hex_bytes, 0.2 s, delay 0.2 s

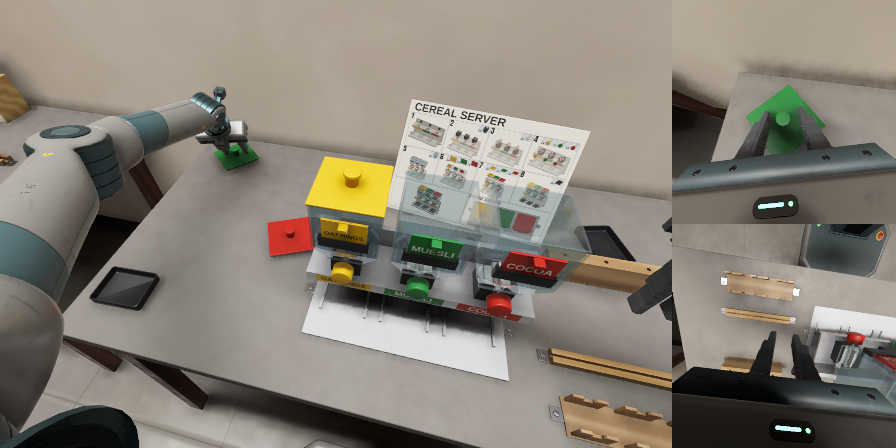R 428 398 207, 0 100 0, -97 0 24, 29. L -315 607 851, -4 82 58, 100 0 7, 50. Base. Camera 636, 0 75 66, 100 0 0

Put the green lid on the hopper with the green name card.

800800800800800800C668008008007FE8097FEEBC800800800
